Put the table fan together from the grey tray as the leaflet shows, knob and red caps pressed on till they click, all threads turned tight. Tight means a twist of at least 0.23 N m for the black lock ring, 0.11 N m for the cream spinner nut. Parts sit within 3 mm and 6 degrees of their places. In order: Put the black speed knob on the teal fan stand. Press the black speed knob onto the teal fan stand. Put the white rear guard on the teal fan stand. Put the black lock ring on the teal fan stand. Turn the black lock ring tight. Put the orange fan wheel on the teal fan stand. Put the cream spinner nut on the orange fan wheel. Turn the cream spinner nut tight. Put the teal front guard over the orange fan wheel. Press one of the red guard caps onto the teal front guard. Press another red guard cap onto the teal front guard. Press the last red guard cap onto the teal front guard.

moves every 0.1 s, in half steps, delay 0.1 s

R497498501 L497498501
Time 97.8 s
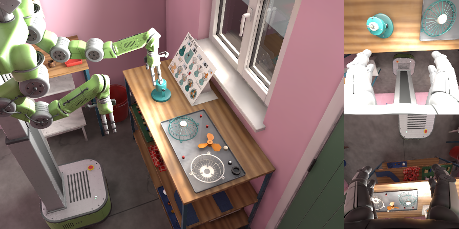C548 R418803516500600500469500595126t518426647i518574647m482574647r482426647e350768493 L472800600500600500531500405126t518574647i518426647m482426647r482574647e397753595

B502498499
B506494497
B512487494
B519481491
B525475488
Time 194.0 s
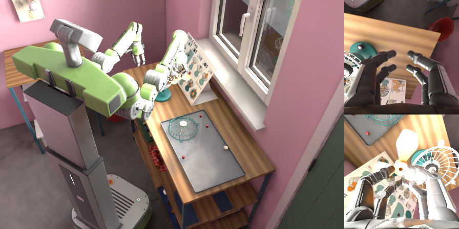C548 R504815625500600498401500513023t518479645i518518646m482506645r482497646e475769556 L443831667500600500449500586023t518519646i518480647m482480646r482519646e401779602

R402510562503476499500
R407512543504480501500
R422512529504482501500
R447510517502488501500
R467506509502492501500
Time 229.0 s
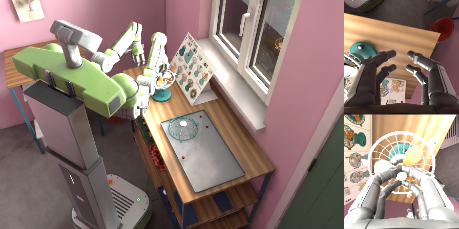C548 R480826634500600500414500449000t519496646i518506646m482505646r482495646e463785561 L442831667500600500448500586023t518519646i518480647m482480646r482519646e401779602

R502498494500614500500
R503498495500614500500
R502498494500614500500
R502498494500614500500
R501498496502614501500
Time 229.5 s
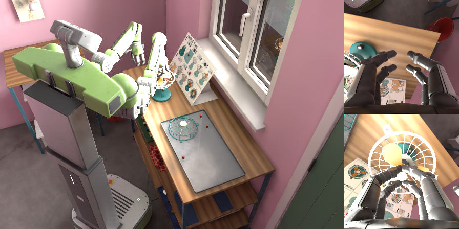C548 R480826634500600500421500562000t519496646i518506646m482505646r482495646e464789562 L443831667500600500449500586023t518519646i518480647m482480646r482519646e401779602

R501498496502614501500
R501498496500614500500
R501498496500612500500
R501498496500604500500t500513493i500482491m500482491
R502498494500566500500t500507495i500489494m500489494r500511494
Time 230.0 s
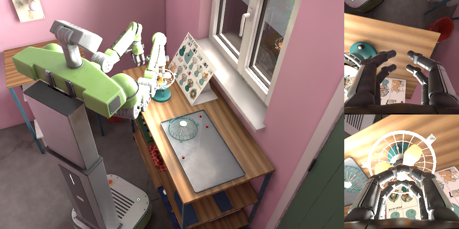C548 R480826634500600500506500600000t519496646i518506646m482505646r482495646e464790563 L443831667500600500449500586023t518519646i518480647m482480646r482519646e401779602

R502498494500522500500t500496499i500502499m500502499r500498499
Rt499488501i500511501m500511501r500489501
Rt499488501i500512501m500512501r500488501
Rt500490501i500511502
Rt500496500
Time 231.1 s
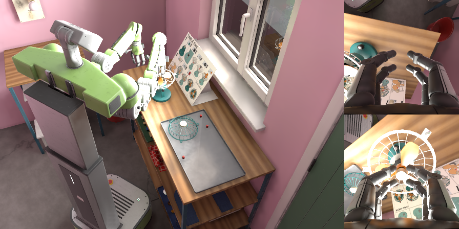C548 R480826634500600500500500600021t518482647i518518646m482518647r482482647e464790563 L443831667500600500449500586023t518519646i518480647m482480646r482519646e401779602

R501496496500388500500
R499498494500386500500
R499498494500386500500
R499498494500386500500
R501496496500386500500
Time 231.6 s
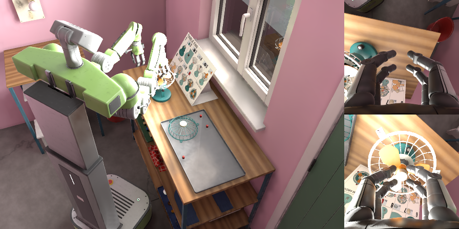C548 R480826634500600500412500547021t518482647i518518646m482518647r482482647e464789562 L443831667500600500449500586023t518519646i518480647m482480646r482519646e401779602

R501498496500388500500
R499498497500388500500
R498498496500386500500
R501498496500386500500
R501498496500386500500
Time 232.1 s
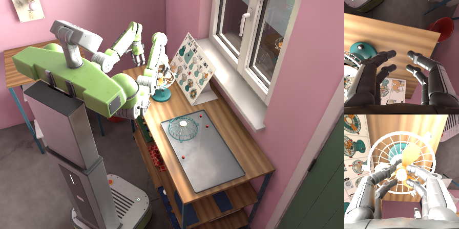C548 R480826634500600500424500435021t518482647i518518646m482518647r482482647e464785561 L443831667500600500449500586023t518519646i518480647m482480646r482519646e401779602

R499498497500388500500
R498498496501388498500
R499498494501386498500
R501498496500386500500
R499496497500388500500
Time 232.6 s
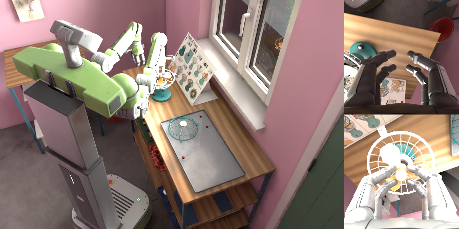C548 R480826634500600500521500402021t518482647i518518646m482518647r482482647e463780560 L443831667500600500449500586023t518519646i518480647m482480646r482519646e401779602

R499498497500386500500
R501500496500386500500
R501498496500386500500
R499498497500394500500t500503500i500497500m500497500r500503500
R499498497500436500500t500505500i500495500m500495500r500505500
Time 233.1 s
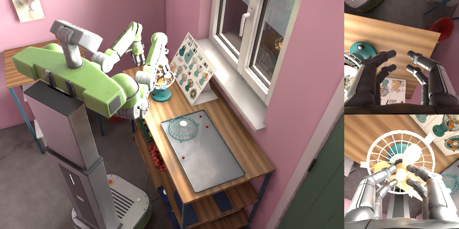C548 R480826634501600500593499462021t518482647i518518646m482518647r482482647e463776559 L443831667500600500449500586023t518519646i518480647m482480646r482519646e401779602

R501498496500478500500t500505500
Rt500505500i500495500m500495500r500505500
Rt500505500i500495500m500495500r500505500
Rt500505500i500495500m500495500r500505500
Rt500505500i500495500m500495500r500505500
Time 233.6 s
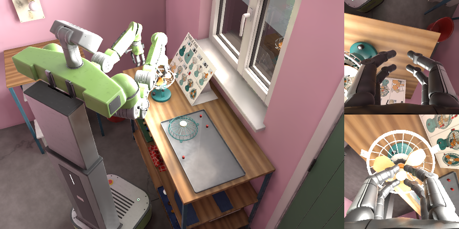C548 R480826634500600500598500481005t518490647i518511647m482510647r482490647e463774559 L443831667500600500449500586023t518519646i518480647m482480646r482519646e401779602

Ri500495500m500495500r500505500
Rt500500499i500495500m500495500r500505500
Rt500505498i500495498m500496498r500505498
Rt500511496i500488494m500488494r500513494
Rt500513495i500486493m500486493r500515492
R499498497502508501500i500486493m500486493r500515492
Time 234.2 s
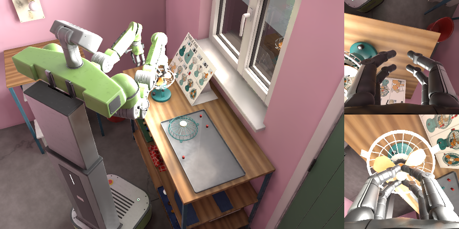C548 R480826634500600500598500480000t519493647i518506646m482506646r482493647e463774559 L443831667500600500449500586023t518519646i518480647m482480646r482519646e401779602

R498498496502548501500r500514493
R501496496500592500500
R501498496500610500500t500510495m500486493r500515493
R499498497500614500500t500512494i500484492m500484492r500517492
R499498497500614500500t500513494i500482491m500482491r500519491
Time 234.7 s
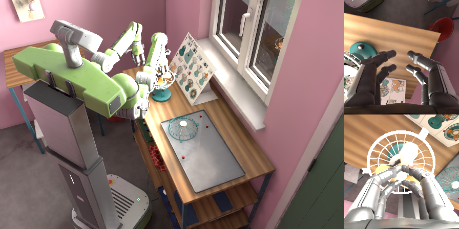C548 R480826634500600500564500423000t519495646i518506646m482505646r482494646e463779559 L443831667500600500449500586023t518519646i518480647m482480646r482519646e401779602

R501498496500614500500t499514493i500481490m500481490r500519490
R501498496500612500500
R502498497500614500500
R502498497500614500500
R501498496500612500500
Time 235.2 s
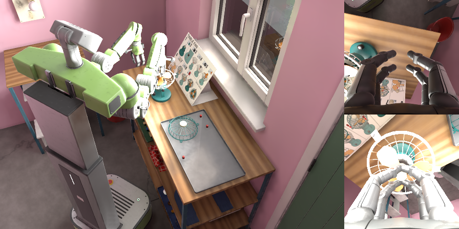C548 R480826634500600500461500408000t519495646i518506646m482506646r482495646e463784560 L443831667500600500448500586023t518519646i518480647m482480646r482519646e401779602

R501498496500614500500
R502498497500614500500
R502498497500612500500
R501498496500614500500
R501498496500614500500
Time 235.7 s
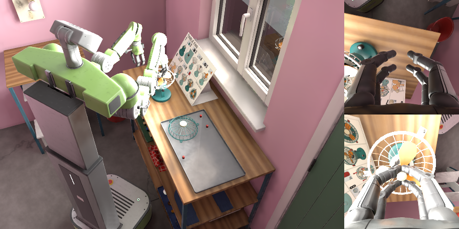C548 R480827634500600500400500491000t519495646i518506646m482506646r482495646e464787561 L443831667500600500449500586023t518519646i518480647m482480646r482519646e401779602

R501498496500614500500
R501498496500614500500
R501498496500612500500
R502498494500612500500
R502498494500612500500
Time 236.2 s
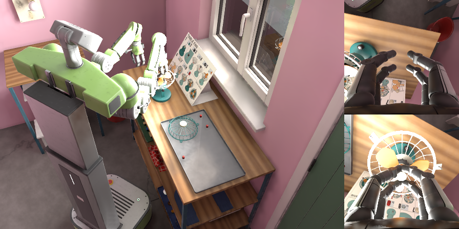C548 R480827634500600500445500583000t519495646i518506646m482506646r482495646e464790562 L443831667500600500449500586023t518519646i518480647m482480646r482519646e401779602

R501498496502610501500
R501498496502600501500
R502496494500566500500
R502498494500528500500
Rt500512494i500483491m500483491r500517491
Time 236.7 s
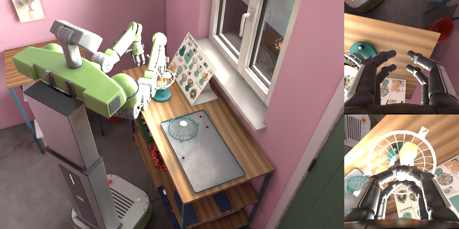C548 R480827634500600500524500597000t519495646i518505646m482506646r482495646e464791563 L443831667500600500449500586023t518519646i518480647m482480646r482519646e401779602

Rt500514493i500481490m500481490r500519490
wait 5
Rt499510494i500485492m500484492r500515491
Rt499498498i500499497m500499497r500501497
Rt500484500i500515500m500515500r500485500
Rt500480501i500521501m500521501r500479501
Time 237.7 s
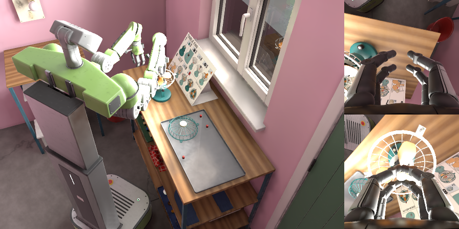C548 R480827634500600500525500597000t519494646i518505646m482506646r482494646e464791563 L443831667500600500449500586023t518519646i518480647m482480646r482519646e401779602

Rt500481501i500521502r500480502
Rt500491500i500512501m500511501r500488501
Rr500496500
Ri500501500
R501496496500490500500
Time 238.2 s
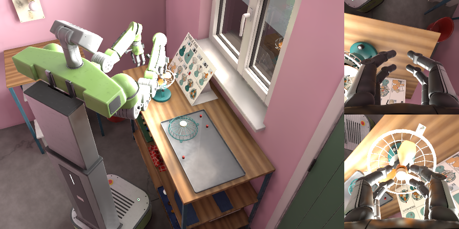C548 R481827634500600500525500597038t519473646i518527647m482526647r482474647e464791563 L443831667500600500449500586023t518519646i518480647m482480646r482519646e401779602

R506496499500472500500
R512498501500450500500
R516498501500434500500
R516496501500434500500
R513496499500450500500
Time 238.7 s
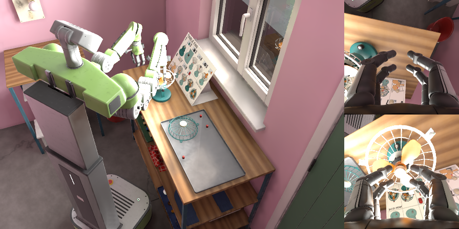C548 R483827635500600500484500599038t519473646i518527647m482526647r482474647e466788564 L443831667500600500449500586023t518519646i518480647m482480646r482519646e401779602

R507498497501472498500t500504500i500495500m500495500r500505500
R501498496501490498500
R499498494500498500500t500504500i500495500m500495500r500505500
Rt500504500i500495500m500495500r500505500
Rt500504500i500495500m500495500r500505500
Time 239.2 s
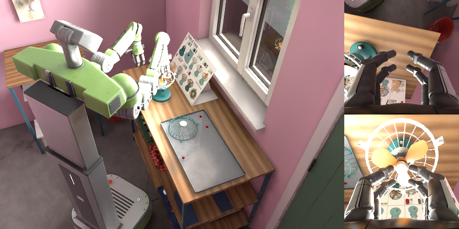C548 R485827635500600500466500594029t519477646i518522647m482522647r482479647e466788564 L443831667500600500449500586023t518519646i518480647m482480646r482519646e401779602

Rt500504500i500495500m500495500r500505500
Rt500504500i500499500m500495500r500505500
Rt500499500m500495500r500505500
Rt500499500m500495500r500505500
Rm500495500r500505500
